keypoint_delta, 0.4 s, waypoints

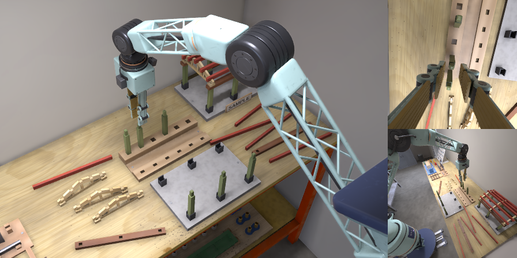R -160 1196 1116, 0 100 0, 60 0 -80, 32. Base. Camera 1379, 2 75 66, 100 -3 0

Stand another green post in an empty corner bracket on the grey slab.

R498562500500500500500501500 B500500500
